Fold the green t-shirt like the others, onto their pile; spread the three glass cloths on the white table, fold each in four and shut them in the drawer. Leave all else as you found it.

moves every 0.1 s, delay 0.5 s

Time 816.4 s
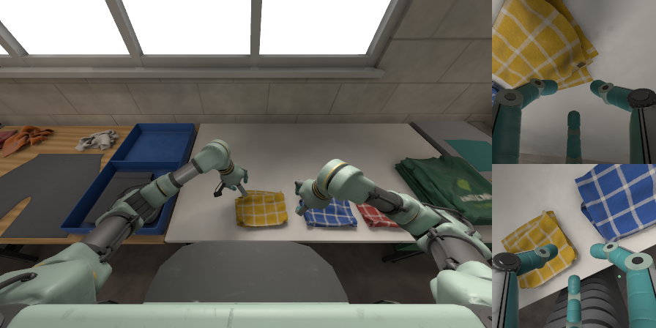C548 R551633323497596529542528414048t500468646i528516646m473516646e615600283 L493647346530595510405530504048t500532646i528484646m472484647e420608302 E500549

L472481474501503510500e480475505
L472482473501503509500
L472483472501502509500
L473483473501502508500
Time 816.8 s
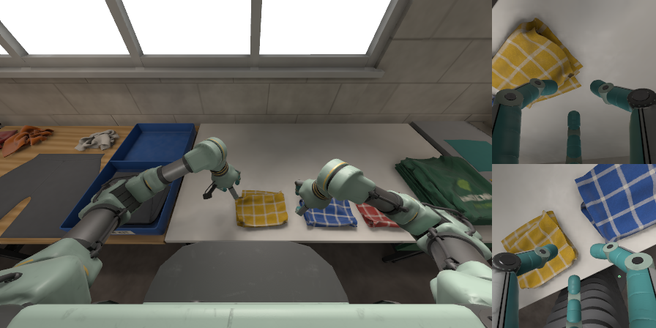C549 R551633323497596529542528414048t500468646i528516646m473516646e615600283 L485640339518598512402517508048t500532646i528484646m472484647e413601304 E500549

L477486476500502507500
L481488481500501506500
L488493488
hold
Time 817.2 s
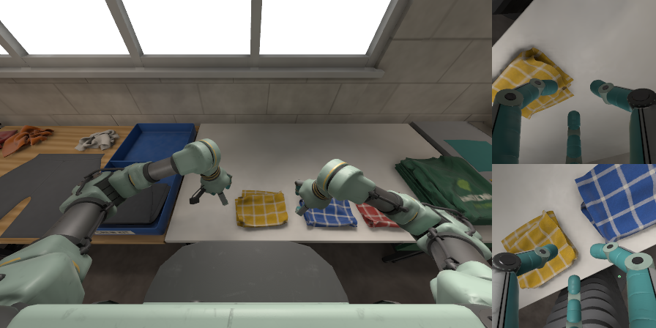C548 R551633323497596529542528414048t500468646i528516646m473516646e615600283 L476634331508599513401506511048t500532646i528484646m472484647e406593306 E500549

hold
hold
hold
B499499500
